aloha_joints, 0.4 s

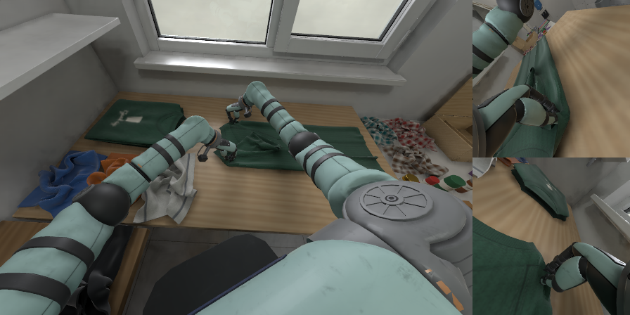R joints 51 34 -12 53 81 -78 -16, 646 -295 868, 1 0 -100, 79 61 0, 0, tips 12 29 105, 18 40 105, 3 39 106. L joints 71 -1 -57 54 100 -73 -25, 448 -186 868, 0 0 -100, 18 98 0, 0, tips 12 -35 105, 18 -46 105, 3 -43 105. Torso joints 266. Base. Head -26 49. Camera 115 -35 1383, 52 -29 -81, -43 -90 4
[1.246, -0.014, -0.987, 0.939, 1.743, -1.278, -0.440, 0.00, 0.012, -0.035, 0.105, 0.018, -0.046, 0.105, 0.003, -0.043, 0.105, 0.899, 0.591, -0.217, 0.929, 1.422, -1.362, -0.279, 0.00, 0.012, 0.029, 0.105, 0.018, 0.040, 0.105, 0.003, 0.039, 0.106, 0.266, 0.000, 0.000, 0.000, -0.450, 0.848]

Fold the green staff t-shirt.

[1.302, 0.058, -0.964, 1.101, 1.775, -1.348, -0.341, 0.00, 0.018, -0.077, 0.080, 0.016, -0.023, 0.092, 0.004, -0.028, 0.097, 0.919, 0.650, -0.209, 1.065, 1.473, -1.472, -0.189, 0.00, 0.018, 0.069, 0.081, 0.014, 0.015, 0.090, 0.005, 0.025, 0.097, 0.266, 0.000, 0.000, 0.000, -0.450, 0.848]
